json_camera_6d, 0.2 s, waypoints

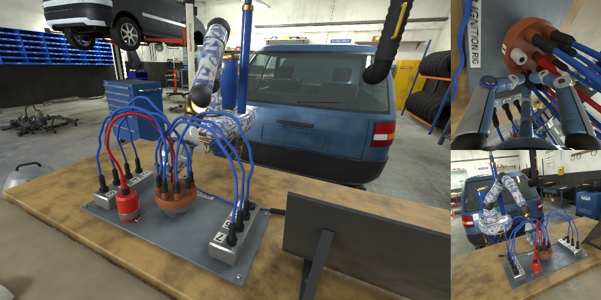R -159 63 635, -30 95 -13, -50 -27 -82, 10, tips 0 -10 142, 12 8 143, -12 8 144. Base. Camera 432, 3 -92 -39
{"arm": {"position": [-0.159, 0.063, 0.635], "rotation": [0.814, 0.183, -0.552, -0.498, -0.271, -0.824], "gripper": 0.010, "thumb": [0.000, -0.010, 0.142], "index": [0.012, 0.008, 0.143], "middle": [-0.012, 0.008, 0.144]}, "base": [0.000, 0.000, 0.000]}

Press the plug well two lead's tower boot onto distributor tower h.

{"arm": {"position": [-0.160, 0.075, 0.638], "rotation": [0.813, 0.184, -0.552, -0.500, -0.266, -0.824], "gripper": 0.000, "thumb": [0.000, -0.001, 0.137], "index": [-0.005, -0.002, 0.133], "middle": [0.005, -0.003, 0.133]}, "base": [0.000, 0.000, 0.000]}
